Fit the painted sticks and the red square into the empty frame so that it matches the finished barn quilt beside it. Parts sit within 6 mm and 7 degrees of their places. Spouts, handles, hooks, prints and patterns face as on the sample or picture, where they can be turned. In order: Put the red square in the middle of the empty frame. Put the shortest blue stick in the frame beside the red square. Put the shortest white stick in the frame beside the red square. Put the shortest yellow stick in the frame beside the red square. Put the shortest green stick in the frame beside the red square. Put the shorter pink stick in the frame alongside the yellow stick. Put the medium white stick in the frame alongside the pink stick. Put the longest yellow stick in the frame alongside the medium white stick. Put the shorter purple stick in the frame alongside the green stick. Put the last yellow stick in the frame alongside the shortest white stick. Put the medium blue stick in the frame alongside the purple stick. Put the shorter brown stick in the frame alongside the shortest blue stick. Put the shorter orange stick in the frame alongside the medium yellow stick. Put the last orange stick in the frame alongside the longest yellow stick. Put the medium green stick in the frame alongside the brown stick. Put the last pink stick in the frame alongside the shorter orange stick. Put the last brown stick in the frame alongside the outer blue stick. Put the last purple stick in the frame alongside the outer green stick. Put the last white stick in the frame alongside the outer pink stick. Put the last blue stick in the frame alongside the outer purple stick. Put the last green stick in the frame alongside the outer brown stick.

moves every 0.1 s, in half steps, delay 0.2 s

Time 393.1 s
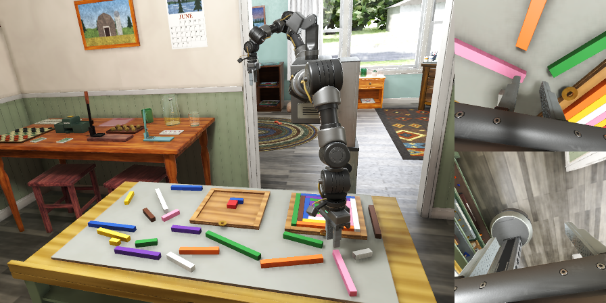C521 R534585757500600500527500596110e594499778 L572668465501600500479500598033e572541495

B455500504
B463500503
B480500502
hold
hold
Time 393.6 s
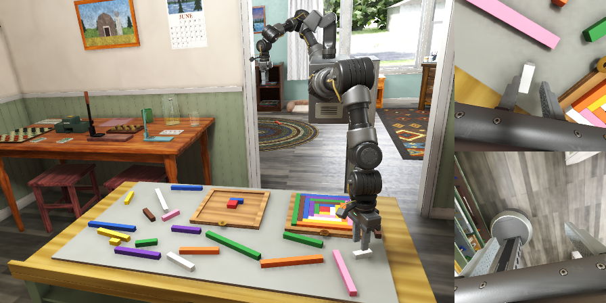C521 R554583750499600500526500597110e611499772 L594668459500600501478499598033e591541489

hold
hold
hold
hold
hold
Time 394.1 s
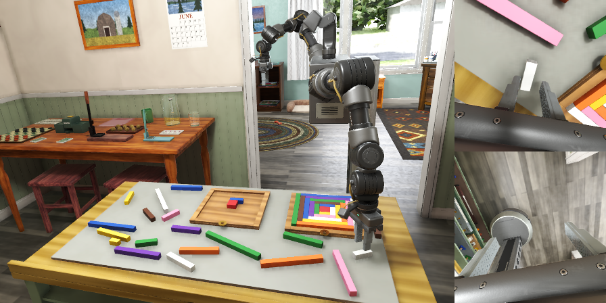C521 R552584751500600500526500597110e610499772 L593668459500600501478500598033e591541489

hold
hold
hold
L498502496
L493508493500502502500
